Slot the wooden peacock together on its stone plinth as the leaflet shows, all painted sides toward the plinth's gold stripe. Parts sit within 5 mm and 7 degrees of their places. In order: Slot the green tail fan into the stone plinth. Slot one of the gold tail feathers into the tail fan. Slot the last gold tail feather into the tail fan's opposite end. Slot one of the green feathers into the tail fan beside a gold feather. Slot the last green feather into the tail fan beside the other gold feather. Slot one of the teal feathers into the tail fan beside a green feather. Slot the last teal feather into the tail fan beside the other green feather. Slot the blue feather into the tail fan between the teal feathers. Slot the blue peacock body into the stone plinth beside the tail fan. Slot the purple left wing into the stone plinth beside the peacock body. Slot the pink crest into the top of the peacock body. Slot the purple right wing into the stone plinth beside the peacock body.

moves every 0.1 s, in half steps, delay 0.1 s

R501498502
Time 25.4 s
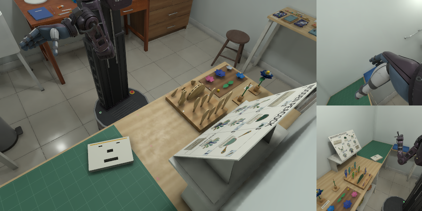C551 R413594378486532406402482508081t513490603i518589604m503590605r489590602l476588586e444644452

hold
Ri501500500r500491501l500498501
Rm501500500r500464495l502480506
Ri502500500m502500500r502447473l505455497
Rr502457456l506449473
Rr502481463l503469461
Rl502490471
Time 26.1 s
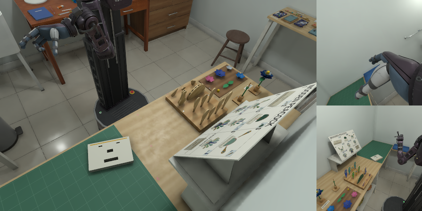C551 R412594378486532406402482508081t513490603i520589604m505590605r491534568l482535573e444644452

hold
Rr500500496l501500495
Rr500500498l500500498 B500499504
Rr500500498l500500498 B501498513
R501500502l500500499 B502495526
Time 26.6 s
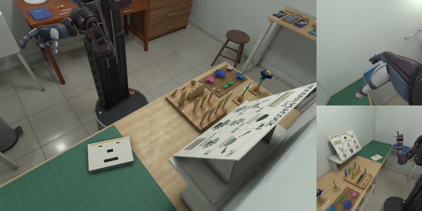C551 R413594377487531406402482507081t513489603i520589604m505590605r491533556l482532551e445644452

B503492539
B504490551
B505489561
B505488568
B505487573
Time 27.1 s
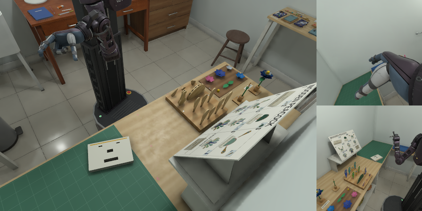C551 R433594370501532405402482493081t513489603i520589604m505590605r491533556l482532551e453644449

B506486576
B506486576
B506486575
B506487570
B505488563
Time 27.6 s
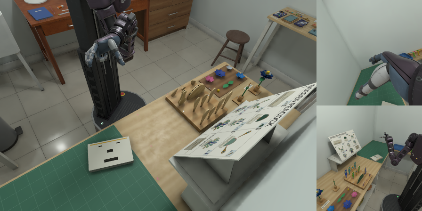C551 R472594366527532409408482466081t513489603i520589604m505590605r491533556l482532551e469644447

B504490554
B503492543
B502494531
B501497518
hold
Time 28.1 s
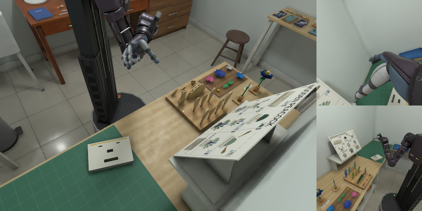C551 R498594369544532416416481449081t513489603i520589604m505590605r491533556l482532551e480644448

hold
hold
hold
hold
hold
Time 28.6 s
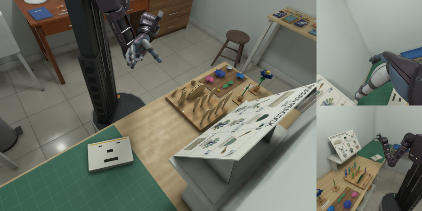C551 R499594369545532416416482448081t513489603i520589604m505590605r491533556l482532551e480644448

hold
hold
R500496503
R497490502494502499500
R494480502486504501500
R491468502476506501500e491504502
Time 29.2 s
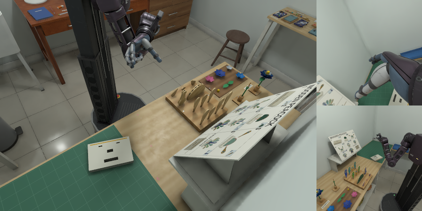C551 R499592369544528415416479450081t513489603i520589604m505590605r491533556l482532551e480644447

R491456504468506501500e491504504
R493446510461506502500e488504504
R498434517452504503500e483506500
R504424525444502505500e480506500
R513420538437496509500e477508502
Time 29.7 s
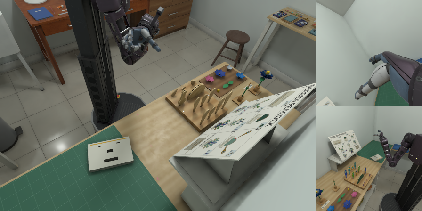C551 R497579371540501408414465462081t513489603i520589604m505590605r491533556l482532551e478645448

R528418551432490516500e474508502
R545424566430482523500e471508502
R564434579430476530500e468508501
R584452592432468539500e467508502
R601478602436460548500e466508501
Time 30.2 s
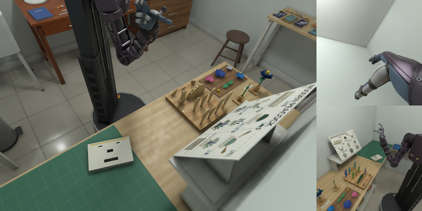C551 R508559386555461426428434481081t513489603i520589604m505590605r491533556l482532551e472647449

R615512607444452559500e463508500
R621546602456448565500e463508498
R622566596474440562500e473504490
R617576590495434556500e484500482
R610590580513436558500e492498479
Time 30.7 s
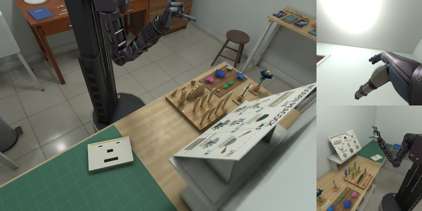C551 R538567412594478474475404490081t513489603i520589604m505590605r491533556l482532551e465648449

R597602570526442561500e493498478
R583612558535454564500e496498478
R568616544541468564500e497498480
R554618532543482565500e496498481
R540616520544494562500e497498482
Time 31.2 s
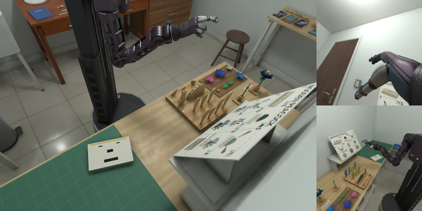C551 R561599429592534517538416462081t513489603i520589604m505590605r491533556l482532551e463648444

R526608508544506555500e497498482
R516598498540514547500e496498485
R508586491537520542500e498498487
R502574489532524536500e499498488
R496562485526526528500e500498490
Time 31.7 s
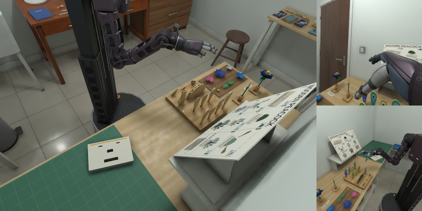C551 R564624428575561524558454433081t513489603i520589604m505590605r491533556l482532551e463647441

R494550485521526522500e498498491
R492540486518524517500e500498493
R493530490512520513500e501498494
R495520494509514508500e499500496
R498508497e500500497
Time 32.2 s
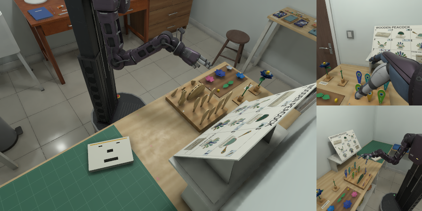C551 R562634424571568519550472418081t513489603i520589604m505590605r491533556l482532551e462647440

R499502498501502502500e500500497
hold
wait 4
R499498506
hold
hold
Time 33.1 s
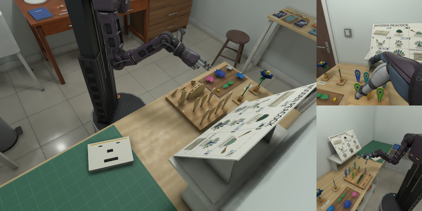C551 R562634424570569519548473417081t513489603i520589604m505590605r491533556l482532551e462647439

hold
R501502502
R501512502e500510500
R500526503e500526500
R500536503e500540500
R500536503e502540499
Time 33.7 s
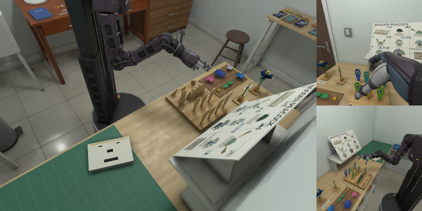C551 R562638424570569519548474417081t513489603i520589604m505590605r491533556l482532551e462652440

R501522502e502526499
Re500510497
hold
hold
hold
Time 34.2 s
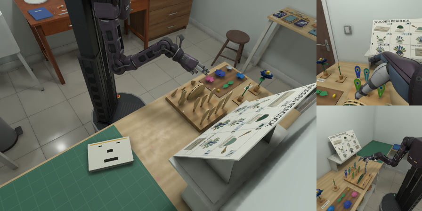C551 R562642424570569519548473417081t513489603i520589604m505590605r491533556l482532551e463655440

R500522503501500504500t500505501i500493501m500494500e492498489
R502544506502500509500t500512501i500485501m500488500e486496481
R506568511502500513500t500513501m500488500e490498490
R512584516503500518500t500512500i500489500m500488500e499502508
R517596522504500519500t500512500i500489500m500488500e505504516
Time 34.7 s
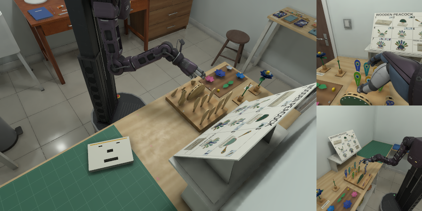C551 R563654426564574520550479416059t513503605i520573605m505576605r491533556l482532551e461655438

R518598524503500518500t500512500i500489500m500488500e507500500
R517592520502500516500t500505500i500499500m500498500e509498496
R517582512501500512500t501519497i499492499m500492498r500501498l500501498e512498503
R516566511502500506500t500503500i500497500m500496500r500501500l500500499e512500509
R510550510t500503500m500497500e507500502
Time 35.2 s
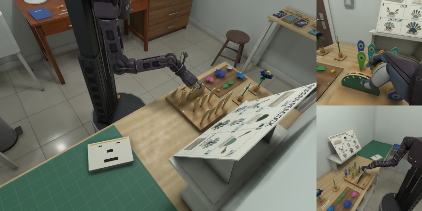C551 R567675429555580522552487416031t513520604i519563605m505564604r491534555l482533549e463655439

R505528506t499495501m500499501r500500501e504500495
R501510502e502498496
Rt500498500
hold
hold
R503498500t500505500i500494500m500495500
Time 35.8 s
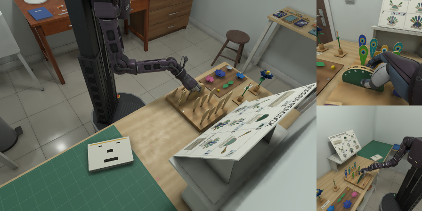C551 R568680430555581522552487416033t513516604i520562605m505562605r492534556l482532550e464654439

R504496499
Rt500505500i500494500m500495500
R500498500t500504500i500494500m500495500
Rt500504500i500494500m500495500
Rt500504500i500494500m500494500
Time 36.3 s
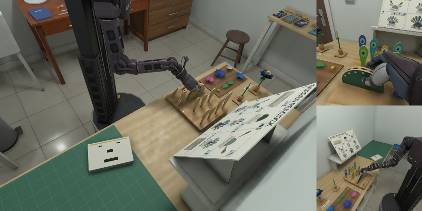C551 R568680430555581522552487416019t513523604i520553606m505555606r492534556l482532550e464654439

Rt500504500i500494500m500494500
Rt500504500i500494500m500494500
Ri500495500m500494500
Rt500503499i499497499m500498499
Rt501510497i499495498m500497498r500500498
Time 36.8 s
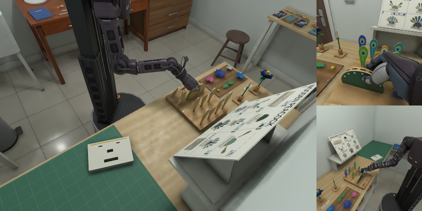C551 R568679430555580522552487416010t513525605i520547606m505548606r492534556l482532550e464654439

Rt502517494i498493496m500494496l501500498
Rt502518494i498491496m499493496r500500497
R500494503t501518494i498490496m499492496l501501498
R500474503r500500498l501500498
R500448500t502517494r500500498
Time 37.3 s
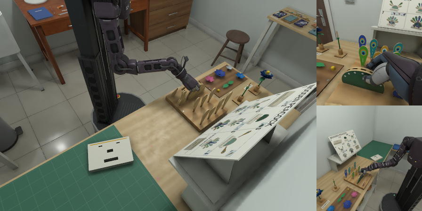C551 R568678430555581522552487416008t512527604i520547606m505548605r492534552l483533547e464654439

R499418498500502500500r500500498l500500498
R495398494500504500500
R490388483500506500500r500500498l500500498e527488472
R483390470501504502500e526484461
R471404452501502502500e512480449
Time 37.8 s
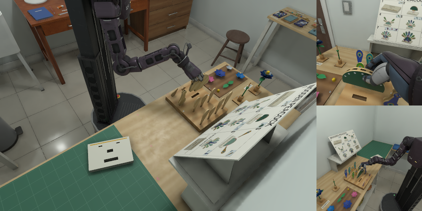C551 R567654426555581520550488414008t512527604i520546605m505548605r492534550l482533544e469652433

R460422433501502502500r500501498l500501499e494478442
R446450418e468480437
R436474411e443482440
R429494408e425482446
R426506411500502500500e416482455
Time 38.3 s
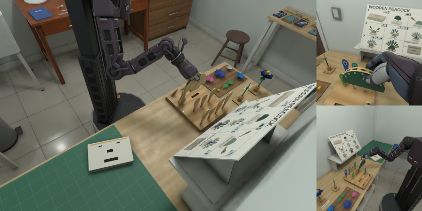C551 R553643406555581521549489414008t512527604i520546605m505548605r492535548l482534543e460647419

R424516415501502502500
R422522416501502502500
R422526416500504500500
R421528417
R419530421500504500500
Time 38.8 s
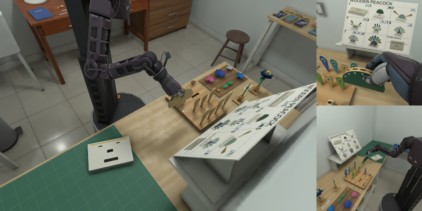C551 R536648386555581520548490413008t512527604i520546605m505548605r492535548l482534543e442643413

R418532424498506501500
R417532425500506503500
R416532428501506502500
R416530428500506500500
R415532429500508500500t503518494r500501499l500501499
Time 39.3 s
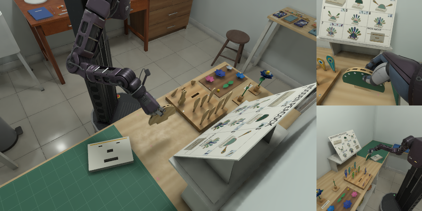C551 R513656365556581519544490411008t512527604i520546605m505548605r492535548l482534543e421636413

R413532430498508501500
R413530433498508501500
R410528433498510501500
R408528434500512500500
R408528437500512500500
